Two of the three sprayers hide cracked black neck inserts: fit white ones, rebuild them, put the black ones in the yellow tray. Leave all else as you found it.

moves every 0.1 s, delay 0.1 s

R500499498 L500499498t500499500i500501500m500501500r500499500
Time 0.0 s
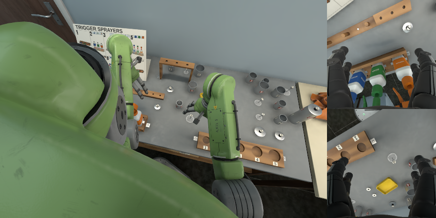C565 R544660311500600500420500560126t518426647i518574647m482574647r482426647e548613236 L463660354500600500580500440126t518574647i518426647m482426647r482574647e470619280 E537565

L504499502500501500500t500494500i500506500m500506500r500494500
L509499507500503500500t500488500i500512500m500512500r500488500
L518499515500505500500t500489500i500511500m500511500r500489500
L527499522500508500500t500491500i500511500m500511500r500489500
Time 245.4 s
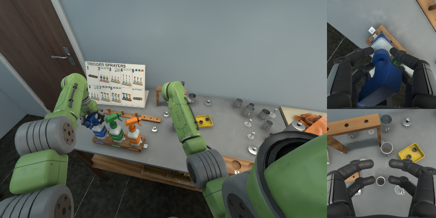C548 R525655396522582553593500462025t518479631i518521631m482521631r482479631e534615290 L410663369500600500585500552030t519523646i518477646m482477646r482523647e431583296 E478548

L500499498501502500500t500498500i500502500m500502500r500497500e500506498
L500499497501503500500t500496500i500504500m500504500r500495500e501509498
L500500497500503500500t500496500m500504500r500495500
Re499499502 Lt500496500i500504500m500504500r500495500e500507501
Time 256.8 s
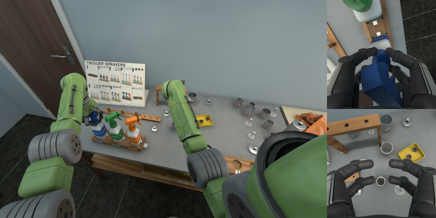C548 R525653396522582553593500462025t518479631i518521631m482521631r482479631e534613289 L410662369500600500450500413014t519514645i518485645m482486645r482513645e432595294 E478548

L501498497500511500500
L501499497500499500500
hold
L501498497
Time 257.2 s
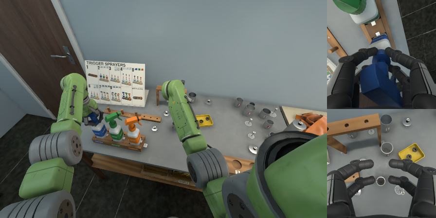C548 R525653396522582553593500462025t518479631i518521631m482521631r482479631e534613289 L410662369500600500442500418012t519513645i518485645m482487645r482513645e432596294 E478548

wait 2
Lt499493497i500513495m500512495r500487495
L501498497500499500500t500497499i500505498m500505498r500495498
Lt500501500i500499500m500499500r500501500
L501499497500496500500t500501500i500499500m500499500r500501500
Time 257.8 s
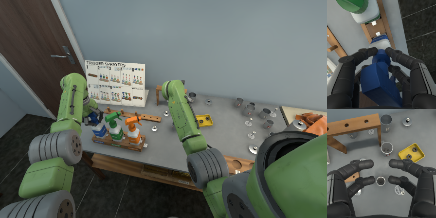C548 R525653396522582553593500462025t518479631i518521631m482521631r482479631e534613289 L410662369500600500445500416014t519514645i518485646m482486645r482513646e432596294 E478548

L501499497500484500500t500502500i500499500m500499500r500501500
L501499498500471500500t500502500i500498500m500498500r500502500
L501499498500463500500t500505500i500495500m500496500r500507500
L501498498500462500500t499510500i500488500m500489500r500514500
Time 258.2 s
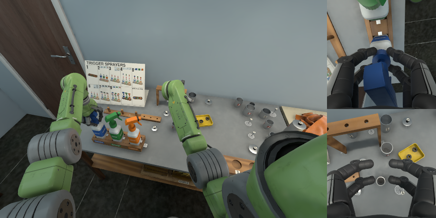C548 R525653396522582553593500462025t518479631i518521631m482521631r482479631e534613289 L410662369500600500470500405019t519517645i518483646m482483646r482515646e431595295 E478548

L501492497500475500500t499509501m500490501r500516501
L500483498500490500500i500493501r500508501
L500471498t500503501
L500461498500499500500r500499500
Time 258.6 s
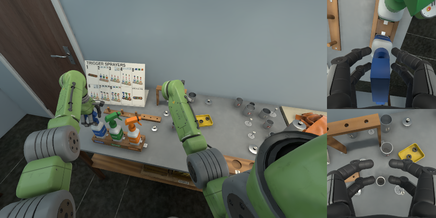C548 R525653396522582553593500462025t518479631i518521631m482521631r482479631e534613289 L410659369500600500499500400038t518526646i518473646m482473646r482529647e431591295 E478548

L500453497
L501450498500502500500
L506459497500514500500
L511474495500529500500
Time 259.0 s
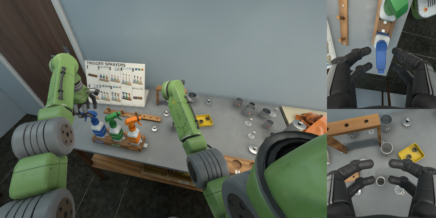C548 R525653396522582553593500462025t518479631i518521631m482521631r482479631e534613290 L410639370499600501498501400040t519528647i518472647m482473646r482529647e432582294 E478548

L515487495499541500500
L517494495499547500500
L518498495499550500500
L518500494500550500500
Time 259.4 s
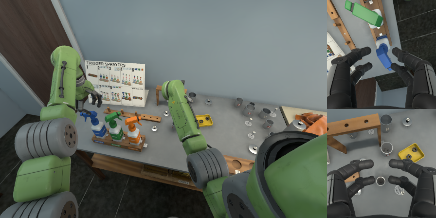C548 R525653396522582553593500462025t518479631i518521631m482521631r482479631e534613290 L416634368499600500442500418040t519528647i518472647m482473646r482529647e434581293 E478548

L518499494500550499500
L518499494499550499500
L518499494499550500500
L518500494500550500500
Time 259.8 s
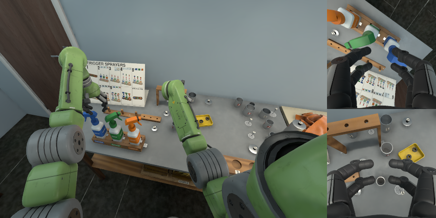C548 R525653396522582553593500462025t518479631i518521631m482521631r482479631e534613290 L424634367500600500403500477040t519528647i518472647m482473646r482529647e438586292 E478548

L517500495500550500500
L517501495500551500500
L517502495500551500500
L515504495500548500500
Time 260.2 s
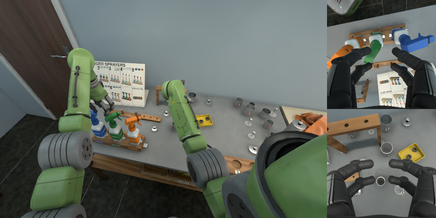C548 R525653396522582553593500462025t518479631i518521631m482521631r482479631e534613290 L430634365500600500408500539040t519528647i518472647m482473646r482529647e442591291 E478548

L512514495500536500500
L508526496500522500500
L504536497500510500500
L502540498
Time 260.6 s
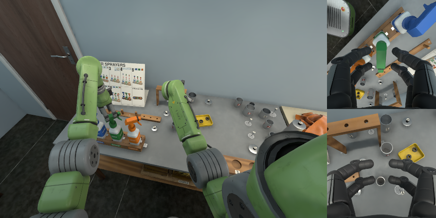C548 R525653396522582553593500462025t518479631i518521631m482521631r482479631e534613290 L436642364500600500442500581040t519528647i518472647m482473646r482529647e444599290 E478548

L500537498
L500531498
L499522499
L500516498
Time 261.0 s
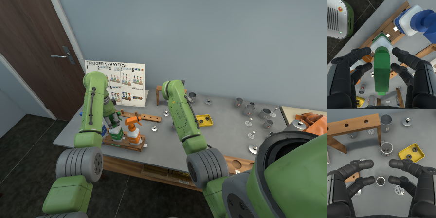C548 R525653396522582553593500462025t518479631i518521631m482521631r482479631e534613290 L436655364500600500443500582040t519528647i518472647m482473646r482529647e445608288 E478548

L500508499
L500503498
hold
hold
hold
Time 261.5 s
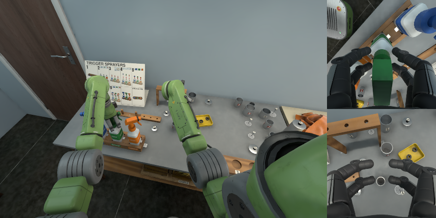C548 R525653396522582553593500462025t518479631i518521631m482521631r482479631e534613290 L436660364500600500442500582040t519528647i518472647m482473646r482529647e445610288 E478548

hold
L500498499
hold
L500499499
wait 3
Lt500495500i500505500m500504500r500495500
L500499499500499500500
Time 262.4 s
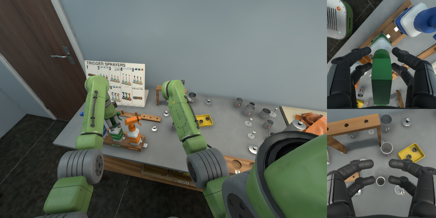C548 R525653396522582553593500462025t518479631i518521631m482521631r482479631e534613290 L436660364500600500442500582040t519528647i518472647m482473646r482529647e445610288 E478548

Lt500499500i500501500m500501500r500499500
L500499498500498500500t500495498i500507498m500507498r500493498
L499499498500493500500t500499500i500502500m500501500r500498500
L499499498500485500500t500495499i500507499m500506499r500494499
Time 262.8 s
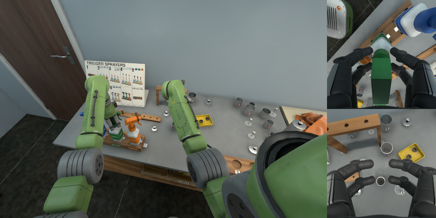C548 R525653396522582553593500462025t518479631i518521631m482521631r482479631e534613290 L436660364500600500441500581032t519523646i518476646m482476646r482524646e445609288 E478548

L500499499500472500500t500501501i500499501m500498501r500501501
L500500498500460500500
L500499498500451500500
L500499498500446500500
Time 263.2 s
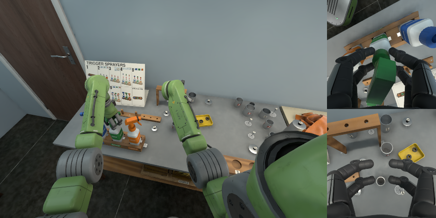C548 R525653396522582553593500462025t518479631i518521631m482521631r482479631e534613290 L436660364500600500416500554027t519522646i518479646m482478646r482522646e445608288 E478548

L500499498500443500500t500501500i500499500r500501500
L500499499501442500500
L500499499501443500500
L500499498500443500500
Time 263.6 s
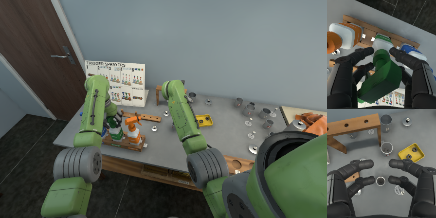C548 R525653396522582553593500462025t518479631i518521631m482521631r482479631e534613290 L436660364500600500403500477030t519523647i518477647m482477646r482523647e445605288 E478548

L500499498500443500500
L499499498500443500500
L500499498500442500500
L500499499501442500500e499493501
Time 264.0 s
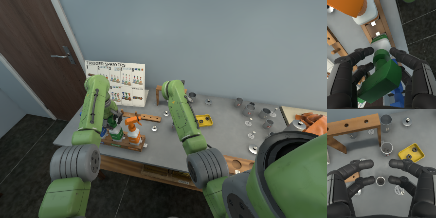C548 R525653396522582553593500462025t518479631i518521631m482521631r482479631e534613290 L436660364500600500449499414030t519523647i518477647m482477646r482523647e445601287 E478548

L500499499501443500500
L500500498500444500500
L499499498500450500500
L500499498500459500500
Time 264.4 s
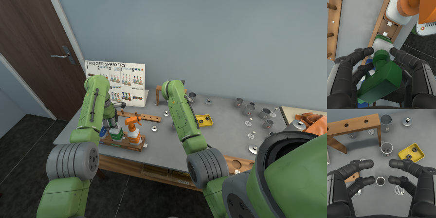C548 R525653396522582553593500462025t518479631i518521631m482521631r482479631e534613290 L436660364500600500518500402030t519523647i518477647m482477646r482523647e445597287 E478548

L500499499501471500500
L500499499501482500500
L500499498500491500500
hold
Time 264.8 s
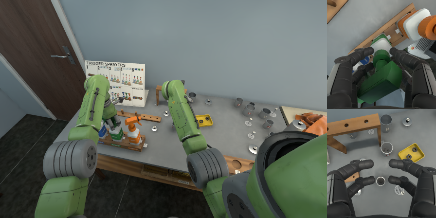C548 R525653396522582553593500462025t518479631i518521631m482521631r482479631e534613290 L436660364500600500566500425030t519523647i518477647m482477646r482523647e445595287 E478548

hold
hold
L500499499501502500500t500495500i500505500m500505500r500495500
L500499499501503500500
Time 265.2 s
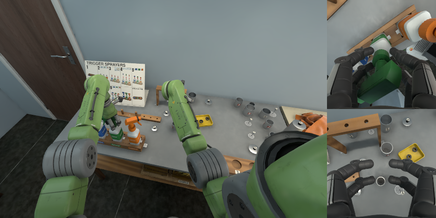C548 R525653396522582553593500462025t518479631i518521631m482521631r482479631e534613290 L436660364500600500569500428030t519523647i518477647m482477646r482523647e445594287 E478548

L500499498500503500500t500495500i500505500m500505500r500495500
Lt500495500i500505500m500505500r500495500
Lt500496500i500504500m500505500r500495500
L500500498500502500500t500498499i500505498m500504498r500495498
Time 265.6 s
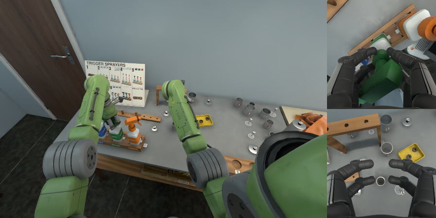C548 R525653396522582553593500462025t518479631i518521631m482521631r482479631e534613290 L436660364500600500567500426017t519516647i518483647m482482647r482517647e445595287 E478548

L499500498500507500500t500494497i500510496m500510496r500489496
L500500499500515500500t500490495i500516493m500516493r500484493
L500499499500528500500t500490496
L500499498500540500500t499494498i500510496m500511496r500489496
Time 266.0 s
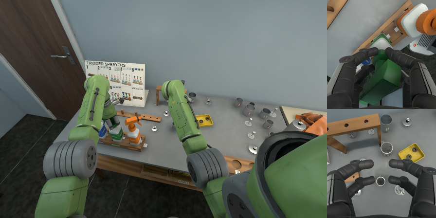C548 R525653396522582553593500462025t518479631i518521631m482521631r482479631e534613290 L436660364500600500559500419012t519514645i518486646m482485645r482515646e445595287 E478548

L500499498500549500500
L500499498500554499500t499493497i500511495r500488495
L500499498500556499500t500492496i500513494m500513494r500486494
L500499499500557500500t500490496i500515493m500515493r500484493
